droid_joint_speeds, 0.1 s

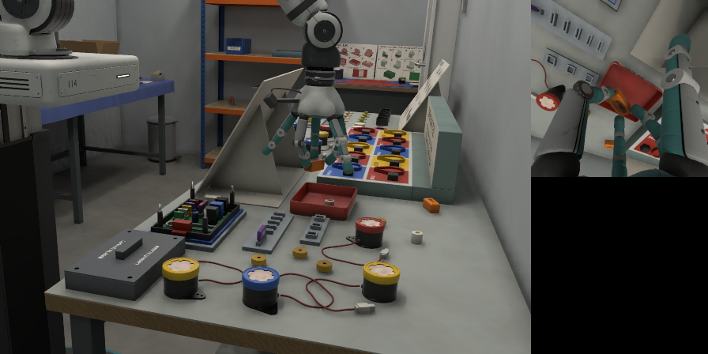R joints -14 40 99 -1 41 -51, 598 132 914, 0 -1 -100, 42 91 -1, 41, tips 0 -27 147, 100 -32 140, 16 22 146, -18 25 147, -98 -32 141. Torso joints 734. Base. Camera 761 -900 1168, -24 93 -28, 97 26 4

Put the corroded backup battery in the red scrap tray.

[-0.23, 0.32, -0.37, 0.00, 0.05, -0.24, 0.84, 0.000, 0.000, 0.000, 0.000, 0.000, 0.000, 0.000, 0.000, 0.000, 0.000, 0.000, 0.000, 0.000, 0.000, 0.000, 0.000, 0.000, 0.000, 0.00]
